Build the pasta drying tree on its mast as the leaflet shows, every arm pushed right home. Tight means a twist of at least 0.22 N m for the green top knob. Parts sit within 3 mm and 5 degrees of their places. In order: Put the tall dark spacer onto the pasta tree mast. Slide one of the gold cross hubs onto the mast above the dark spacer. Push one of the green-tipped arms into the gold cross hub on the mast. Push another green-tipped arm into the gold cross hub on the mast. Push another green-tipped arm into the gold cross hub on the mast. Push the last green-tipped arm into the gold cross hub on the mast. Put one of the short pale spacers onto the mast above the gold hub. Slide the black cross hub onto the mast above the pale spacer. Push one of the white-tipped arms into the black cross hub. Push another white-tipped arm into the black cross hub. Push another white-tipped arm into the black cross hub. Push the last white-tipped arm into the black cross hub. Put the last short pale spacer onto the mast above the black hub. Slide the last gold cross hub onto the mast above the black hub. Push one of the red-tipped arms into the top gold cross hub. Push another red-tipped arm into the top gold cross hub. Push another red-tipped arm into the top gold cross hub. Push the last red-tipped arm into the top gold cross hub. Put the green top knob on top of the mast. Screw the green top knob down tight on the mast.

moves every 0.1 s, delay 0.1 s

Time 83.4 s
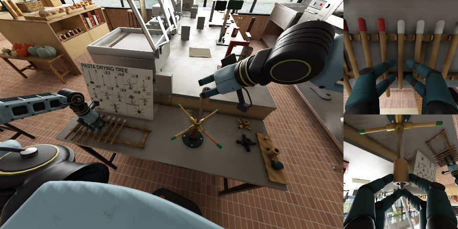C551 R527566329465573558413497451024t518481630i519521631m481508629r481497629e605521248 L394636339500600500597500476021t519519631i519482631m481481631r481519631e378543274

R501558498e500516512
R501554497
R501547498
R500535498
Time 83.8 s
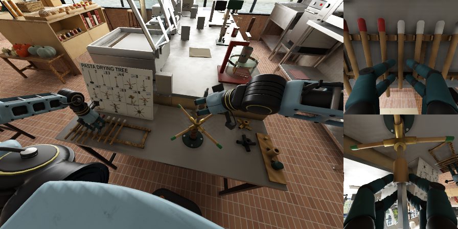C551 R527586329465573558413497451024t518481630i519521631m481508629r481497629e605527252 L394636339500600500597500476021t519519631i519482631m481481631r481519631e378543274

R500523498
R501511498
R501505498
hold
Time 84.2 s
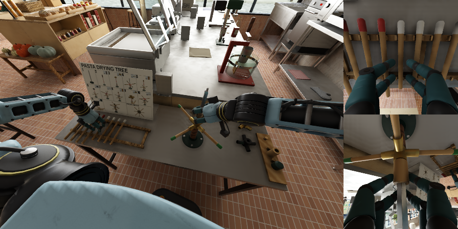C551 R527594329465573558413497451024t518481630i519521631m481508629r481497629e605530254 L394636339500600500597500476021t519519631i519482631m481481631r481519631e378543274

hold
R501500499
Rt500511496i500482493m500485492r500514492
Rt500504499i500494498m500495498r500505498
R501500499500501500500t500499500i500501500m500501500r500499500
Rt500497500i500503500m500503500r500497500
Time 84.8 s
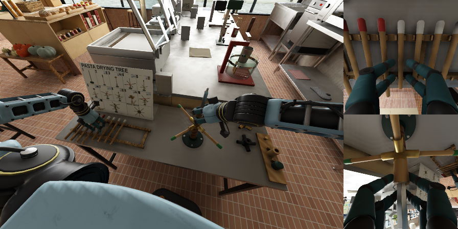C551 R527594329465573558413497451026t518480630i519523631m481509630r481496630e605530254 L395636339500600500597500476021t519519631i519482631m481481631r481519631e378543274

Rt500495500i500504500m500505500r500495500
Rt500486500i500513500m500518501r500477501
Rt500489500i500510500m500518501r500477501
Rt500495501i500504500m500515501r500481501
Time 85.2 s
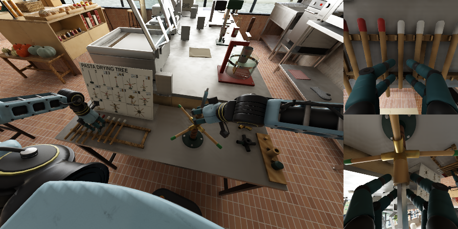C551 R527594329465573558413497451047t518469630i519532631m481522631r481480631e605531254 L394636339500600500597500476021t519519631i519482631m481481631r481519631e378543274

Ri500499500m500508500r500490500
hold
R501499498
R504498493m500501500
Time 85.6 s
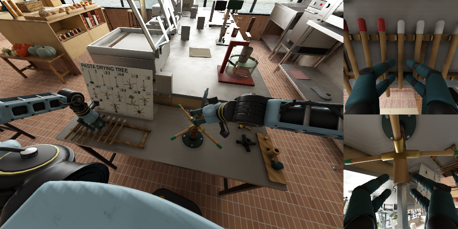C551 R527594329465573558413497451046t518469631i519531631m481530631r481470631e605531254 L394636339500600500597500476021t519519631i519482631m481481631r481519631e378543274

R508497486r500499500
R516495475
R526494467e522498464
R541497472501500500500e526502454
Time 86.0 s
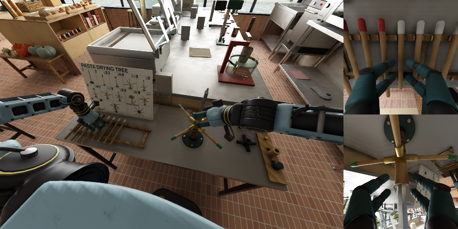C551 R532593322465573559413498452046t518469631i519531631m481530631r481470631e610530246 L395636339500600500597500476021t519519631i519482631m481481631r481519631e378543273

R554501482
R563505493
R567508499500501500500
R568508501
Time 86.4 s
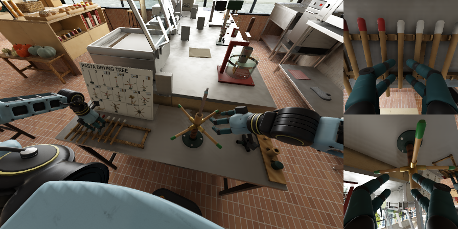C551 R552594318465572560413498451046t518469631i519531631m481530631r481470631e618534229 L394636339500600500597500476021t519519631i519482631m481481631r481519631e378544274

R568510501500501499500e511525462
R567515501501501499500
R565523501
R559533501501502499500
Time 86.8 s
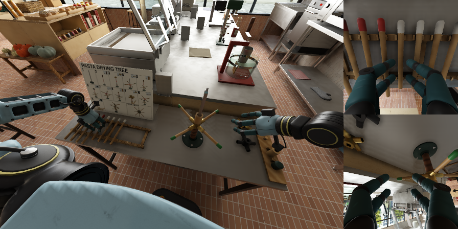C551 R575599319466572560412498452046t518469631i519531631m481530631r481470631e622543216 L394636339500600500597500476021t519519631i519482631m481481631r481519631e378544274

R553541500
R546547500 L500500499
R539550500
R529550500501501499500e499513511
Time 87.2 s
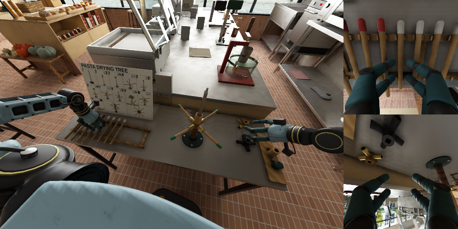C551 R592615319467572561412499453046t518469631i519531631m481530631r481470631e622549214 L394636339500600500597500476021t519519631i519482631m481481631r481519631e378544274

R519548500e499511514
R509538499e499509512
R504527499500501499500
R501515499
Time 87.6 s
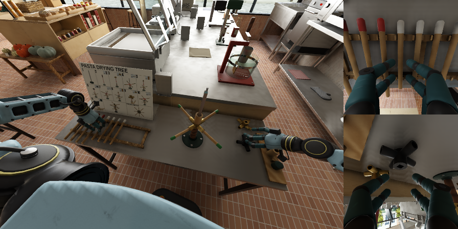C551 R597629319467572562411499454046t518469631i519531631m481530631r481470631e622553218 L394636339500600500597500476021t519519631i519482631m481481631r481519631e378543274

hold
hold
hold
hold
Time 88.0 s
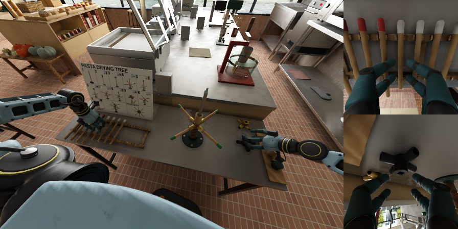C551 R597631319468572562411500454046t518469631i519531631m481530631r481470631e622553219 L394636339500600500597500476021t519519631i519482631m481481631r481519631e378543274

hold
hold
R499499499
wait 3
R499503500
